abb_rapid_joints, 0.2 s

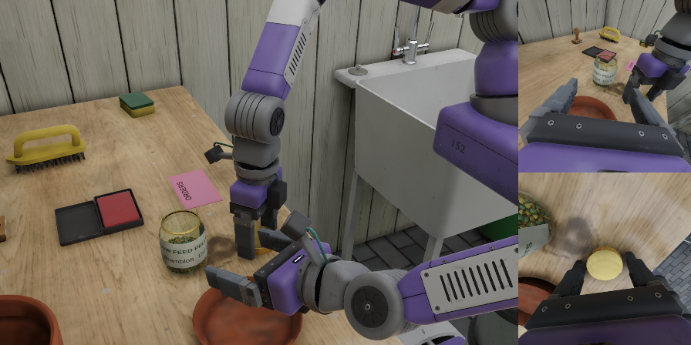R joints 15 61 18 87 -54 46 -92, 521 -164 15, 0 0 -100, -77 -63 0, 75. L joints 25 77 31 83 65 28 29, 594 -50 88, 39 -88 -28, -91 -41 0, 94. Torso joints 365. Camera 778 425 544, -34 -78 -53, -91 41 -1
T_ROB_R: MoveAbsJ [15.0,61.0,18.3,86.6,-54.1,46.2,-92.4], vmax, fine, tool0;
T_ROB_R: g_MoveTo 75.1;
T_ROB_L: MoveAbsJ [25.0,76.7,31.1,82.8,64.8,27.7,28.9], vmax, fine, tool0;
T_ROB_L: g_MoveTo 94.0;
Set_torso [365.0];

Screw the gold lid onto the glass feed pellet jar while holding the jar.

T_ROB_R: g_MoveTo 35.1;
